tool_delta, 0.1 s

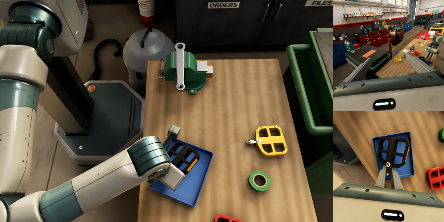R -28 764 203, 11 99 13, 76 0 -65, 17. L 86 419 767, 61 25 -75, -77 -4 -64, 128. Camera 821, -4 88 48, 100 4 0

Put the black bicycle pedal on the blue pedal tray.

R496501506500492501483 L500501500500500500500
